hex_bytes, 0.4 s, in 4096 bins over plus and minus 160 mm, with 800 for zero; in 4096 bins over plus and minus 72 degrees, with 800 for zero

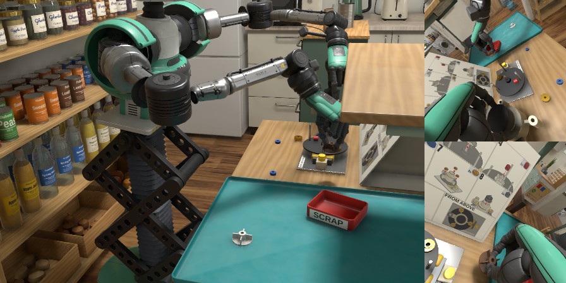R 281 449 1012, 0 100 0, 86 0 -52, 4, tips 15 32 124, 16 58 125, 6 45 63, -10 41 57, -22 42 51. L 355 408 1311, 0 100 0, 8 0 100, 27, tips 16 -18 124, 16 -75 125, 6 -45 63, -10 -43 56, -22 -42 51. Base. Camera 558, -2 39 92, 100 5 0

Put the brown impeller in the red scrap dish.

3CA9AD8FA8007FC785FFF8008008008008008008008008007FE81A7F2800800800800800800800800800E098007F27FE800800800800800800800800800800800800800800800
